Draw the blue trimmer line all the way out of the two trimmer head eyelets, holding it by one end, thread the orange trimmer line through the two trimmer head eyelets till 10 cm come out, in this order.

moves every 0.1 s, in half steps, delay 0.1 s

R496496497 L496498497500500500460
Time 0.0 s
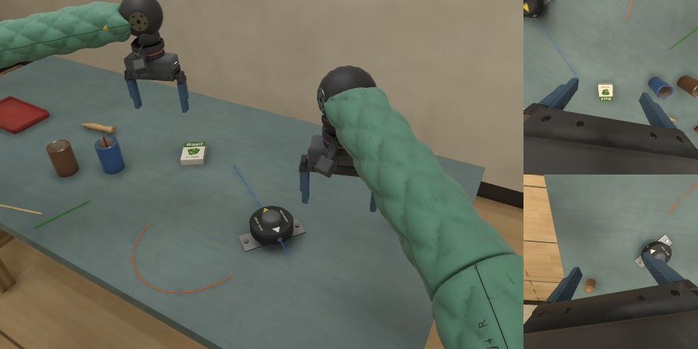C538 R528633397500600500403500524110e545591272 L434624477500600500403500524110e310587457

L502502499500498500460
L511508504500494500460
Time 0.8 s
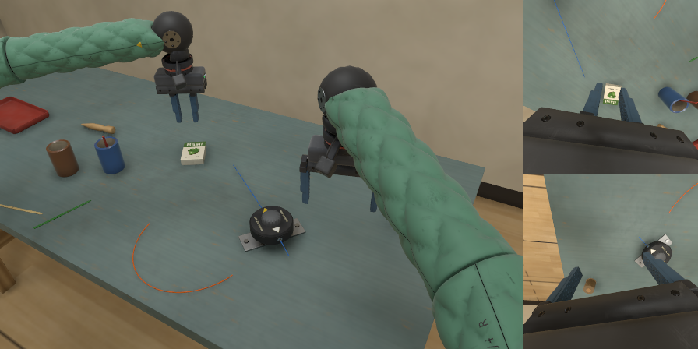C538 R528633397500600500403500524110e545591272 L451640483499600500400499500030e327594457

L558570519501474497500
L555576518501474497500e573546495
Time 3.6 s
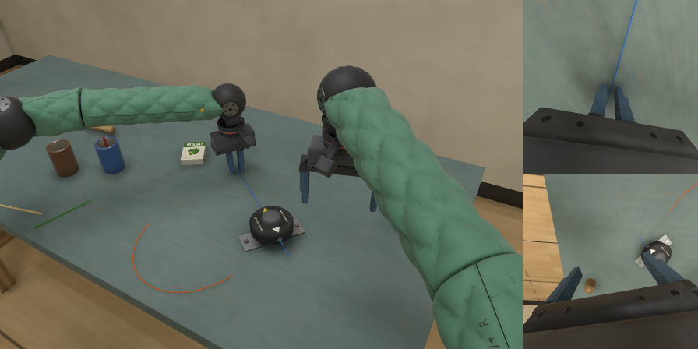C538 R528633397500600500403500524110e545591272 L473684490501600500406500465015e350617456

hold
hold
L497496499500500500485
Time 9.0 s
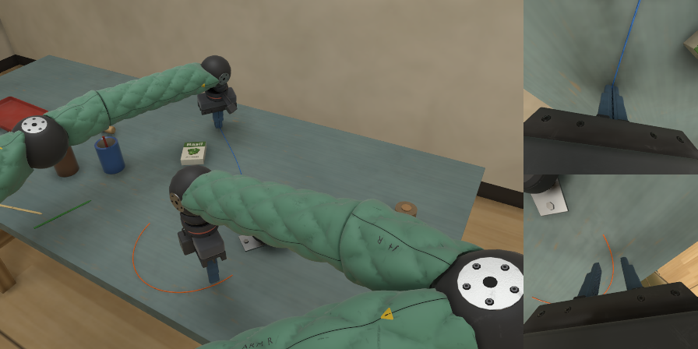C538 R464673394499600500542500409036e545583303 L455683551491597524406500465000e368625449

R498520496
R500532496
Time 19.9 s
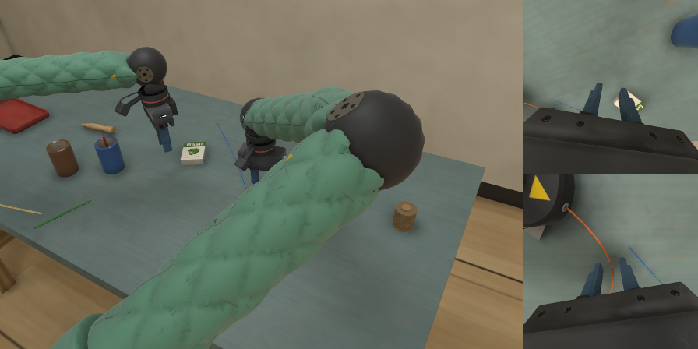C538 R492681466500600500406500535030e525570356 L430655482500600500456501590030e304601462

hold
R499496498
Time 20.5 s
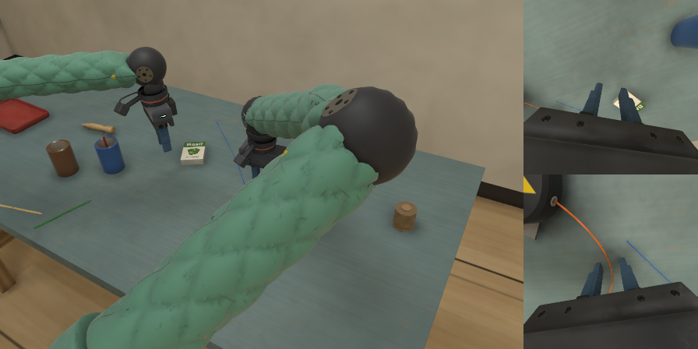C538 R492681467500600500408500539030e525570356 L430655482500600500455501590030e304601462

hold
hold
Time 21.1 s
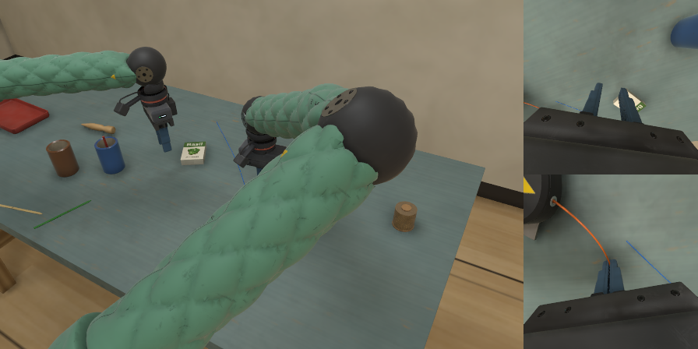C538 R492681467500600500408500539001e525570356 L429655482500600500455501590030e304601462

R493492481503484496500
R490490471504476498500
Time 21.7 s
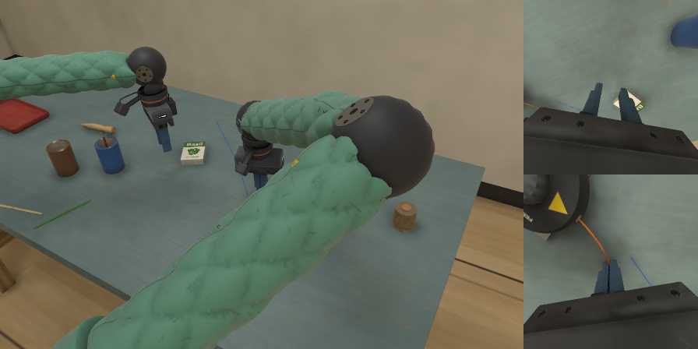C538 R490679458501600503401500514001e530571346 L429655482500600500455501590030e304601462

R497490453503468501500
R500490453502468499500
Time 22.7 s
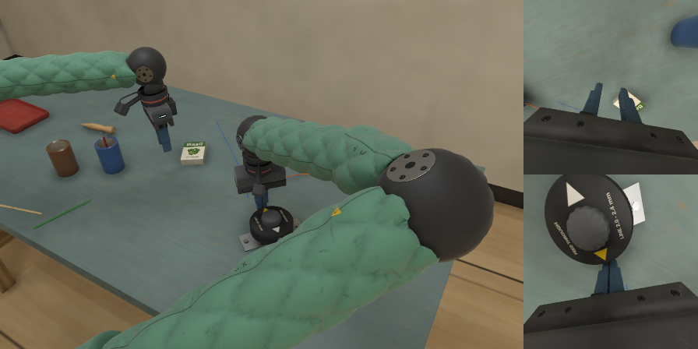C538 R490678444499600507402500479001e538576332 L429655482500600499455501590030e304601462

hold
hold
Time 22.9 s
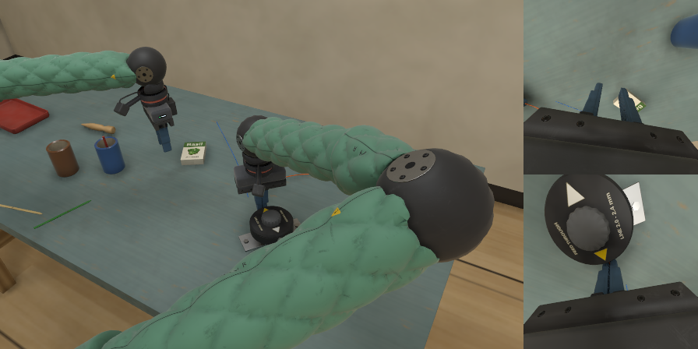C538 R491678444499600507402501479001e538576331 L429655482500600499455501590030e304601462

R497496499
hold
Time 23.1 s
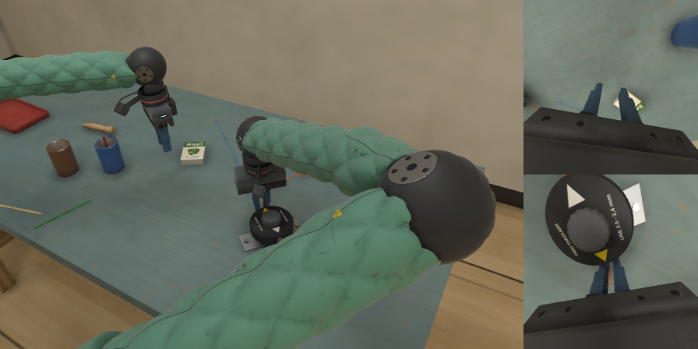C538 R490677444499600507402501479030e538576331 L429655482500600500455501590030e304601462

hold
hold
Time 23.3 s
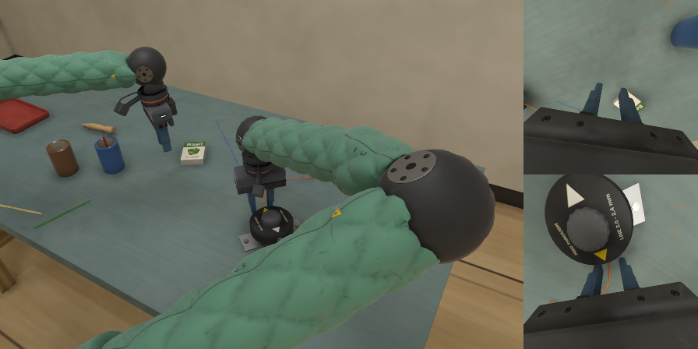C538 R490677444499600507402500479030e538576331 L429655482500600499455501590030e304601462

hold
R500496504497508499500
R501498511496518500500
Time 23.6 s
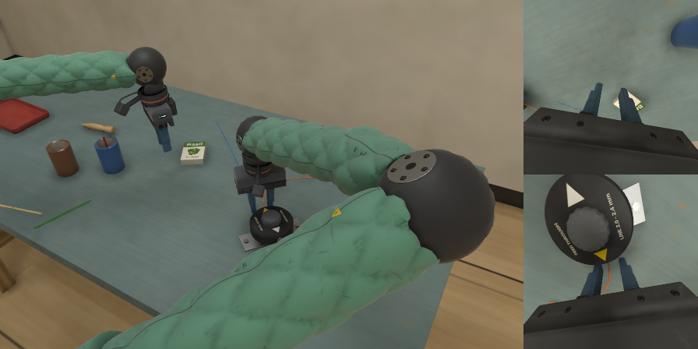C538 R490677444499600507402500479030e538576331 L429655482500600499455501590030e304601462

R500500518493526499500
R500500522491532500500
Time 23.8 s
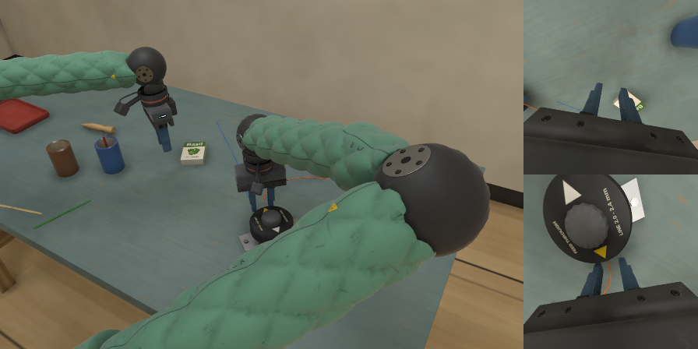C538 R491678446499600505401500488030e535573336 L429655482500600500455501590030e304601462

R502498526493534499500
R503500530494536501500
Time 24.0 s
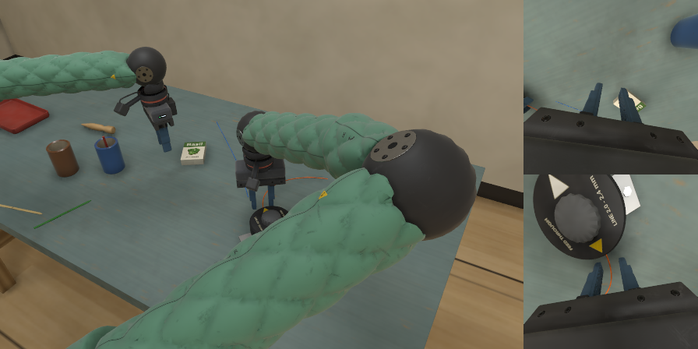C538 R491678448500600502400500497030e534572338 L429655482500600499455501590030e304601462

R505500533496536502500
R507500537500534500500
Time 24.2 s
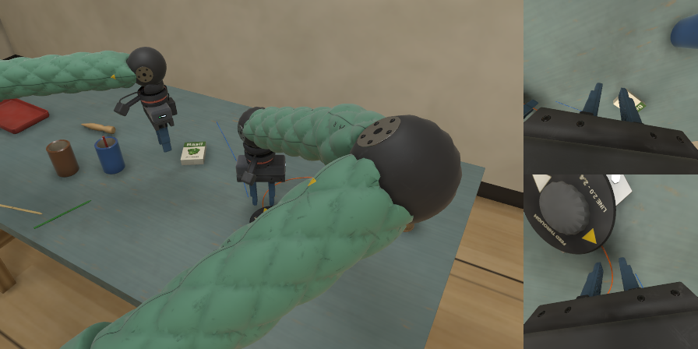C538 R492679452499600499401500515030e531571344 L429655482500600499455501590030e304601462

R507502537502534499500
R509502536502536499500
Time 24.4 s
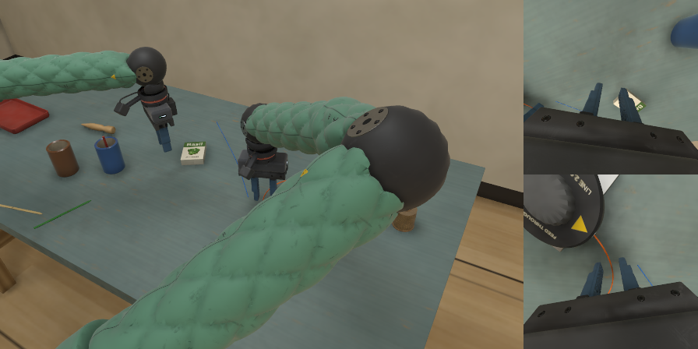C538 R493679457499600499404500527030e529570348 L430655482500600500455501590030e304601462

R512502534500536500500
R514502533500536500500
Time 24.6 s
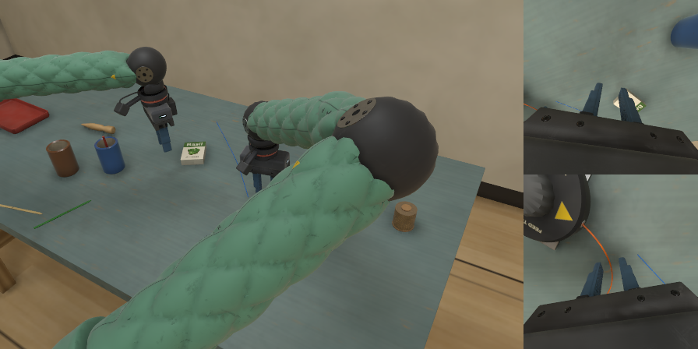C538 R494680460499600500408500540030e527569351 L429655482500600500455501590030e304601462

R513502527500530500500
R510498520502522499500
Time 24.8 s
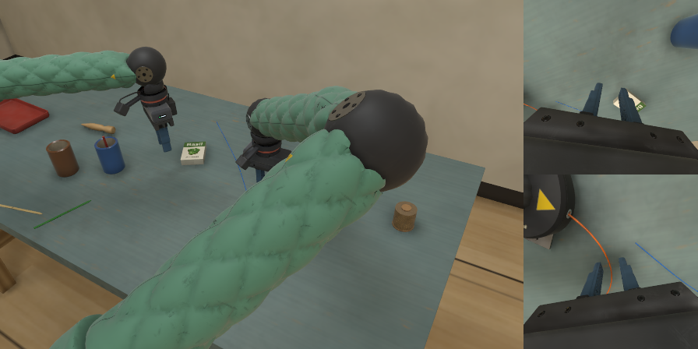C538 R496680463499600499413500549030e526569353 L429655482500600500455501590030e304601462

R504496509502512499500
hold
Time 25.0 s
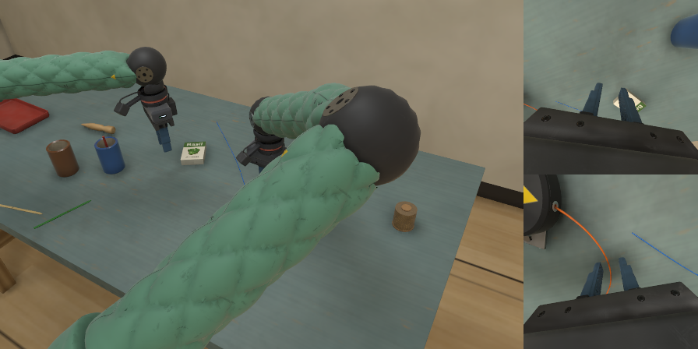C538 R497681466499600500418500557030e525569355 L429655482500600499455501590030e304601462

hold
hold
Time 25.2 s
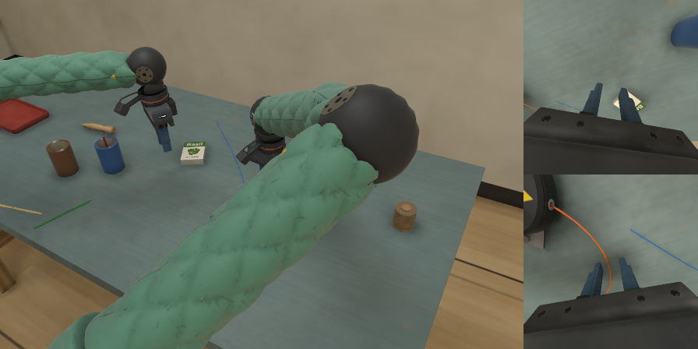C538 R497681466499600500419499558030e525569355 L429655482500600500455501590030e304601462

R497498499499500498470
hold
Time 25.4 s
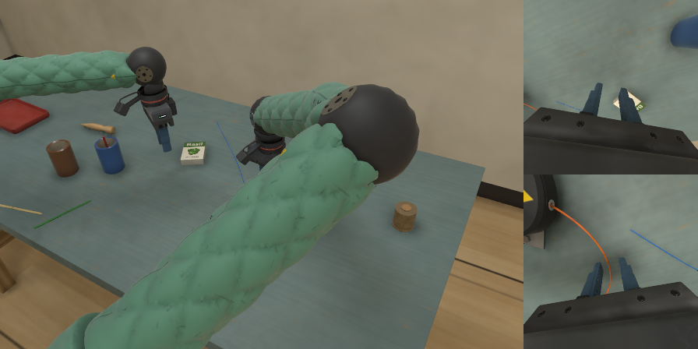C538 R497681466500600500419500558027e525568355 L429655482500600500455501590030e304601462

R497496499500500500500
hold
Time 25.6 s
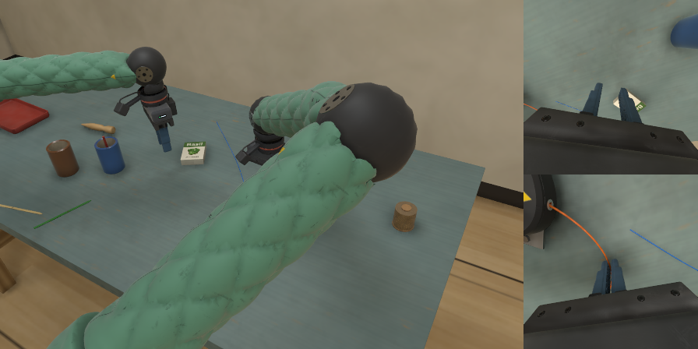C538 R497681466500600499419500558001e525568355 L429655482500600499455501590030e304601462

hold
hold
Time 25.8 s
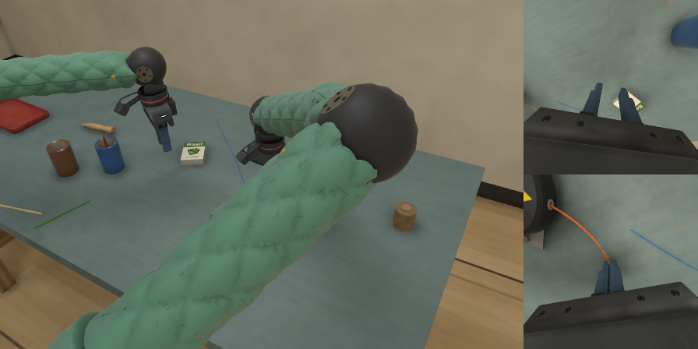C538 R497681466500600500419500558001e525568355 L429655482500600500455501590030e304601462

hold
R493494490502492499500
R488494479502480499500
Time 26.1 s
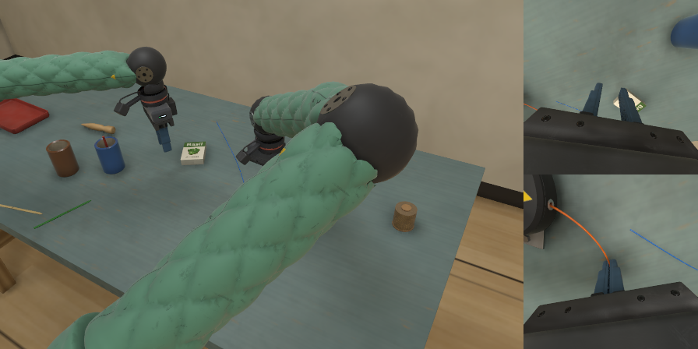C538 R497681466500600500418500558001e525568354 L429655482500600499455501590030e304601462

R483492470504472498500
R483490466504468498500
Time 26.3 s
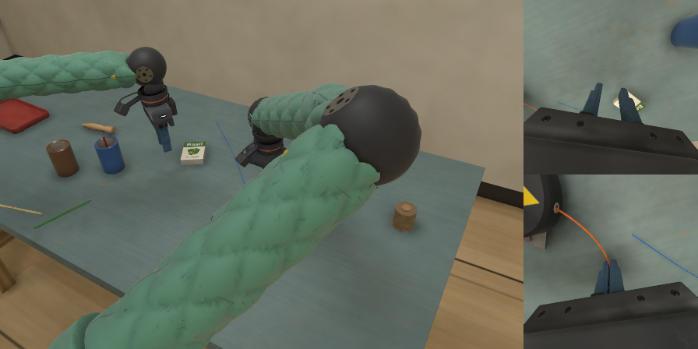C538 R496680464500600501413500550001e527568351 L429655482500600499455501590030e304601462

R484490463503464496500
R483490461502464499500
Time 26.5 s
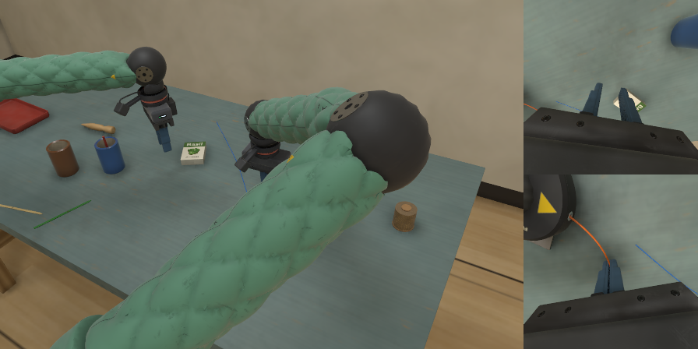C538 R494680460501600502408500539001e528569348 L429655482500600500455501590030e304601462

R484490459502464499500
R490492456502464499500
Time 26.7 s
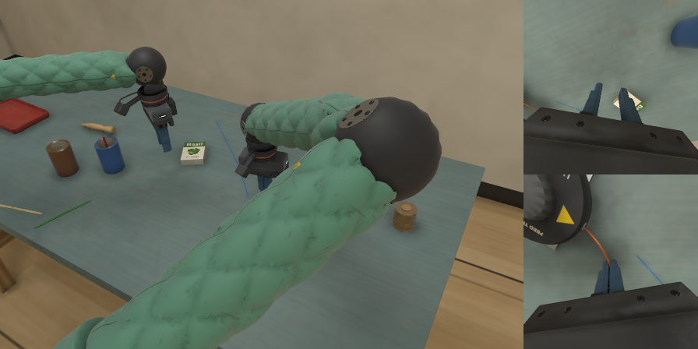C538 R493679457501600503404500529001e529569346 L429655482500600500455501590030e304601462

R492492457504464500500
R495492458504464500500
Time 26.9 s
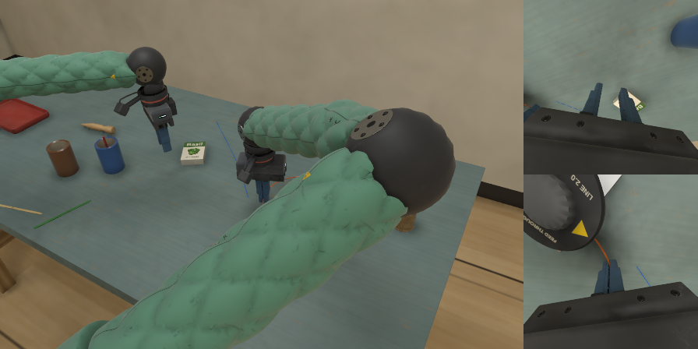C538 R492679452501600504401500515001e532570341 L429655482500600499455501590030e304601462

R498492463502470499500
R498492472500478500500
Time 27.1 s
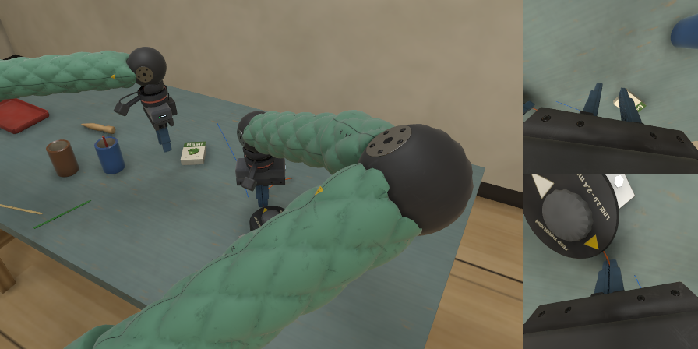C538 R491678447500600506400500499001e536573334 L429655482500600500455501590030e304601462

R497494484500488500500
hold
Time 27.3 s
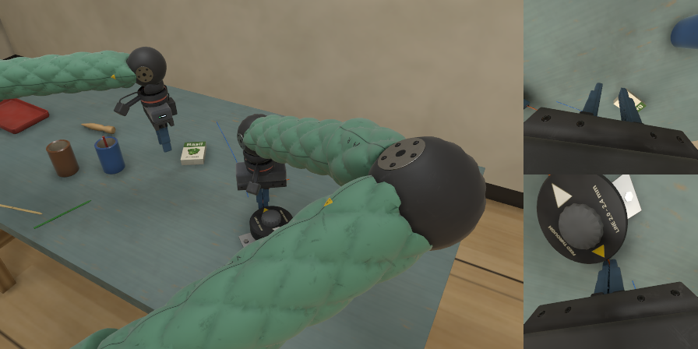C538 R491678445499600506400500493001e536573333 L429655482500600500455501590030e304601462

hold
hold
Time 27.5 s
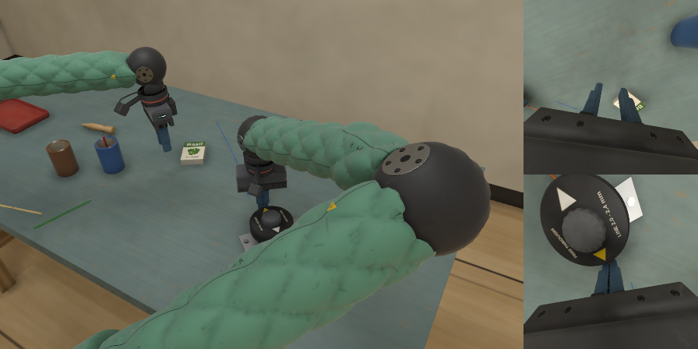C538 R491678444499600507400500491001e537574332 L429655482500600499455501590030e304601462

R498494496500500500529
hold
hold
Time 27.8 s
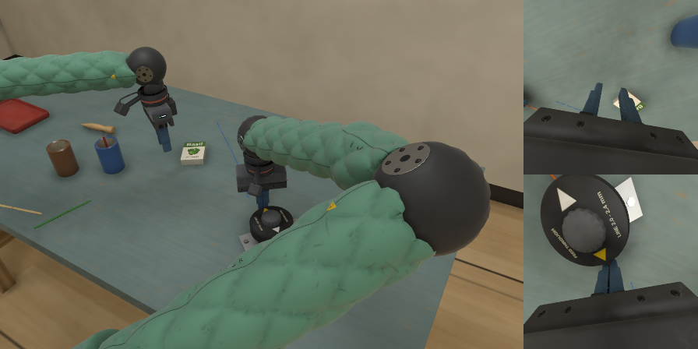C538 R491678444499600507400500491001e537574332 L429655482500600499455501590030e304601462

hold
hold
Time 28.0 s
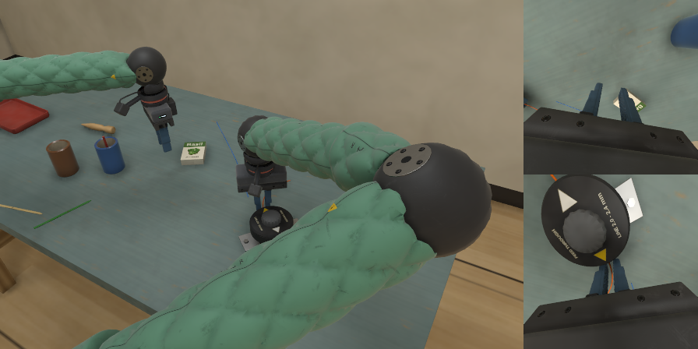C538 R491677444499600507400500491029e537574332 L429655482500600500455501590030e304601462

hold
hold
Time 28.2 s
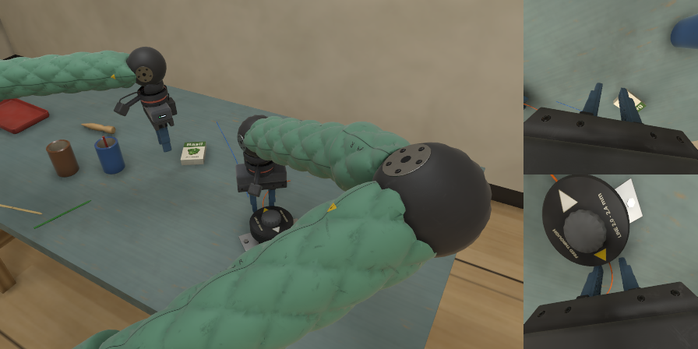C538 R491678444499600506400500491030e537574332 L429655482500600499455501590030e304601462

hold
R497486499500500500540 L496496497500500500540
R498470501500500500540 L496496497500500500540
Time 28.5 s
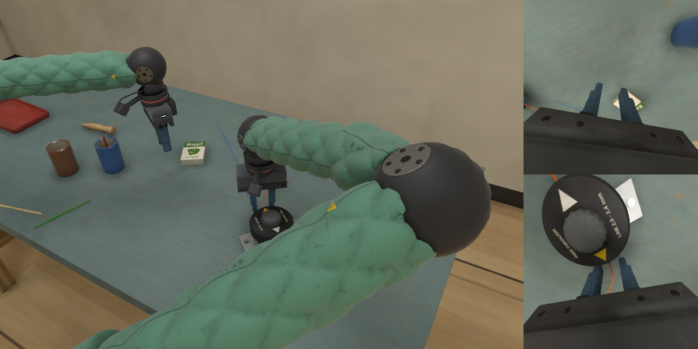C538 R491677444499600506400500491030e537574332 L429655482500600499455501590030e304601462

R496444502500500500540 L496496497500500500540
R496426497500498500540 L497498499502500499540
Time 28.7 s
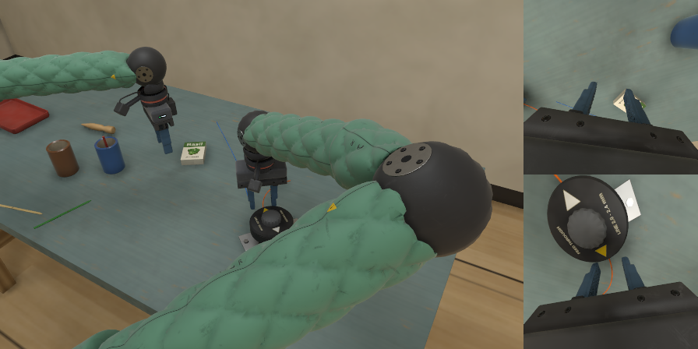C538 R491674444499600506400500491050e537573331 L429655482500600499455501590060e304601462

R505416478499494498540 L497498499502500499540
R513416454496488497539
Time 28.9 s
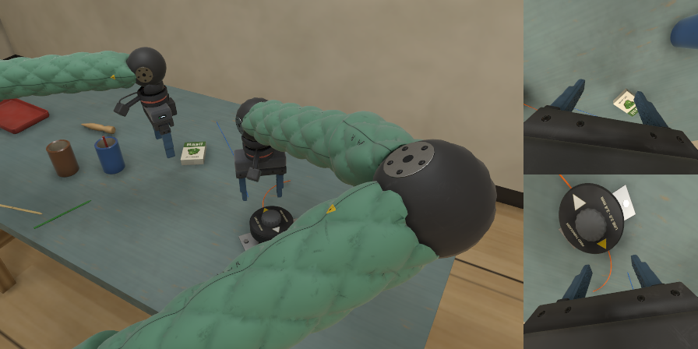C538 R492663443499600506401500489093e536570326 L429655482500600500456500590109e304601462

R519424435496484500500
R523430429496482500500e522526436 L499496498
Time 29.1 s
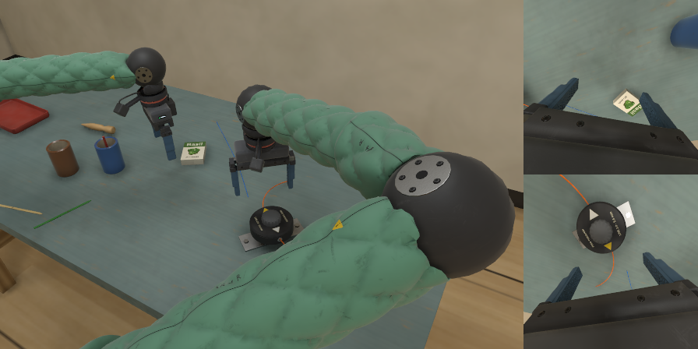C538 R494655436499600505401500483110e538571318 L429655482500600500456500590110e304601462

R526430425495482498500
R524434426495482498500
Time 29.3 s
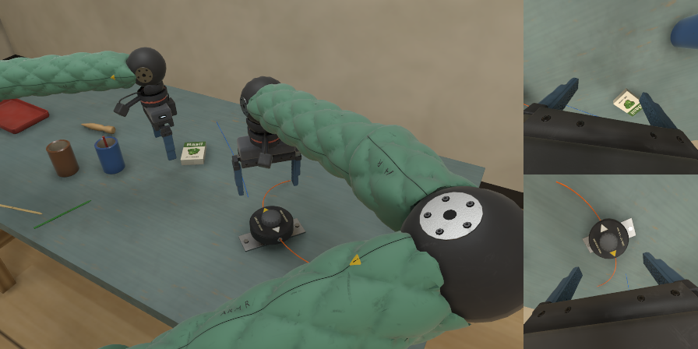C538 R496649430499600504402500478110e540573313 L429655482500600500455500590110e304601462

R520438430495484498500
R519446438495486498500
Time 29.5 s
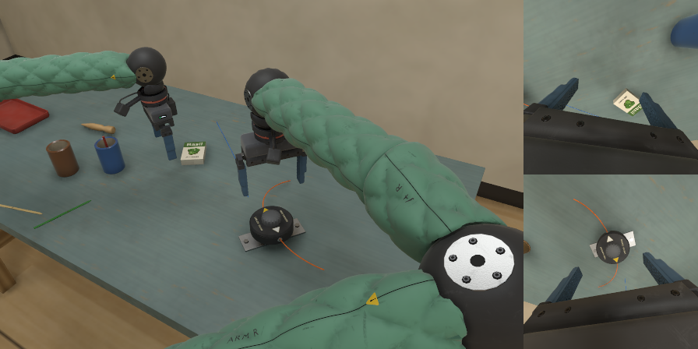C538 R499641421499600502405500470110e542578301 L429655482500600500455500590110e304601462

R513458454496488497500
R507474472497494499500
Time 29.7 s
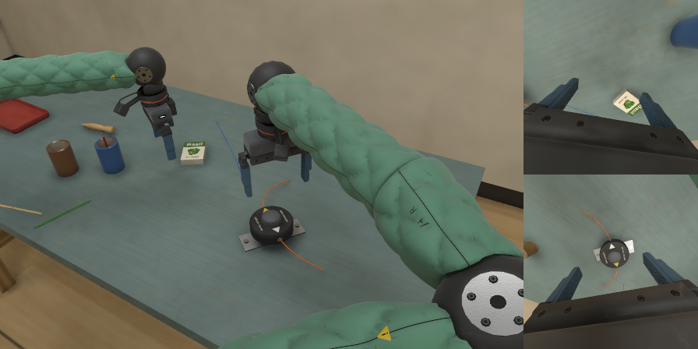C538 R501637417500600501406500467110e543579298 L429655482500600500455500590110e304601462

R503488488497498499500
hold
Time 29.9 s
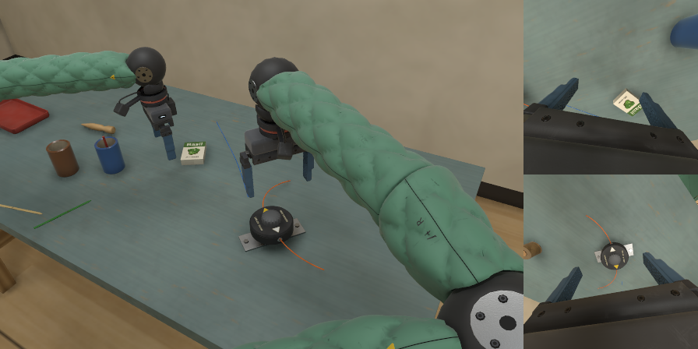C538 R501635414500600501406500465110e544581295 L429655482500600500455500590110e304601462

hold
R496496497
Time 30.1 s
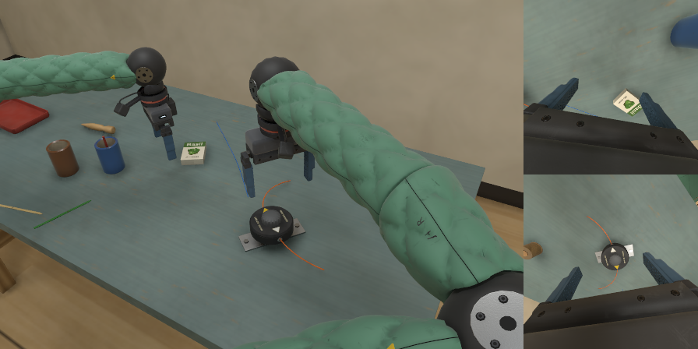C538 R502635414500600500406500465110e544581295 L429655482500600500455500590110e304601462

hold
hold
hold
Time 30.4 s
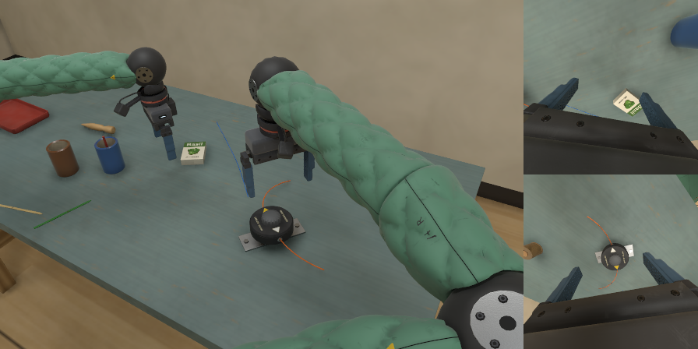C538 R502635414500600500406500465110e544581295 L429655482500600500455500590110e304601462

hold
hold
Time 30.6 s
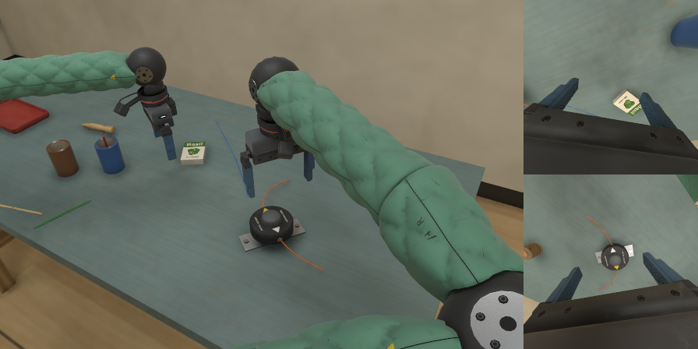C538 R502635414500600500406500465110e544581295 L429655482500600500455500590110e304601462

hold
hold
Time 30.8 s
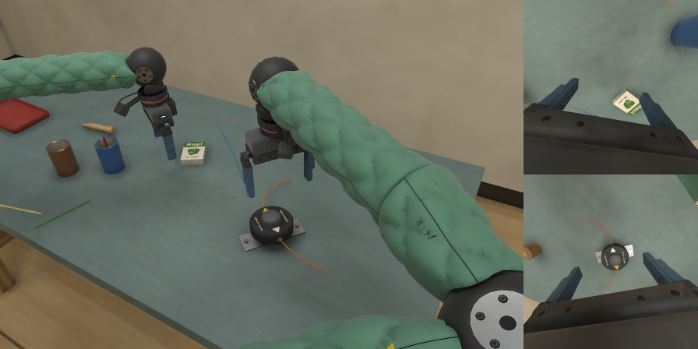C538 R502635414500600500406500465110e544581295 L429655482500600500455500590110e304601462

hold
hold
